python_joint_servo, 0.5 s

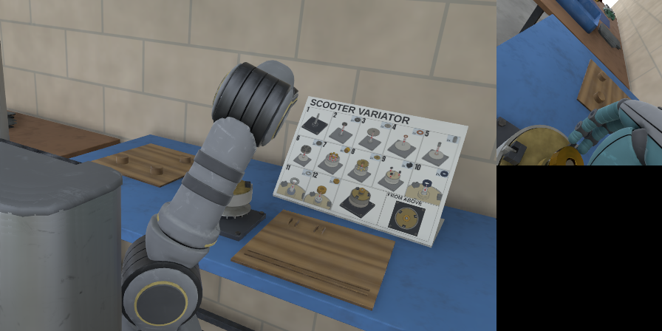R joints 52 22 67 94 15 60 -72, 468 124 133, 2 0 -100, 24 97 1, 35, tips 14 15 104, 20 63 105, 5 63 105. Torso joints 444. Base. Camera -340 -296 456, 86 40 -32, 45 -89 9
arm.servo_j([0.913, 0.382, 1.177, 1.639, 0.264, 1.054, -1.249])
arm.gripper.move(0.035)
arm.move_thumb(0.014, 0.015, 0.104)
arm.move_index(0.020, 0.063, 0.105)
arm.move_middle(0.005, 0.063, 0.105)
torso.move(0.444)
base.move(0.000, 0.000, 0.000)

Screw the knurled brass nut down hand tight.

arm.servo_j([0.412, 0.869, 1.117, 0.996, -0.139, 1.826, -1.833])
arm.gripper.move(0.034)
arm.move_thumb(0.013, 0.016, 0.104)
arm.move_index(0.020, 0.062, 0.105)
